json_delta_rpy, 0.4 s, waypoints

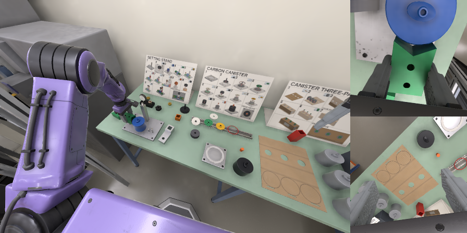R 351 -330 417, 0 0 -100, 64 77 0, 94. L 511 419 93, 0 1 -100, -99 14 0, 48. Base. Camera 126 19 648, 63 16 -76, 24 -97 0

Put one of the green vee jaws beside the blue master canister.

{"right": {"position": {"x": -0.3, "y": 0.0, "z": 0.1}, "rotation": {"roll": 0.0, "pitch": 0.2, "yaw": 0.2}}, "left": {"position": {"x": -0.1, "y": -1.9, "z": -31.6}, "rotation": {"roll": -0.7, "pitch": 0.3, "yaw": 0.4}, "grip": 0.40}}
